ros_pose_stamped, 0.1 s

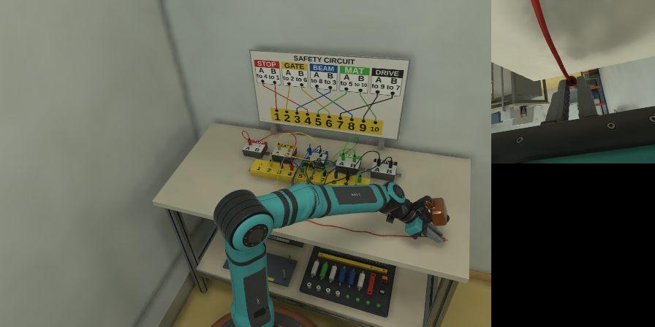R 482 -490 52, 2 -76 -64, 100 3 0, 13. Base. Camera -440 -353 1150, 66 38 -66, 39 -91 -14
pose: {position: {x: 0.4820, y: -0.4903, z: 0.0517}, orientation: {x: 0.633, y: 0.649, z: -0.293, w: 0.303}}
gripper: {position: 0.0125}
base: {forward: 0.0000, left: 0.0000, turn_left: 0.000}

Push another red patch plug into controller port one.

pose: {position: {x: 0.4825, y: -0.4780, z: 0.1183}, orientation: {x: 0.633, y: 0.650, z: -0.292, w: 0.303}}
gripper: {position: 0.0000}
base: {forward: 0.0001, left: 0.0001, turn_left: 0.000}
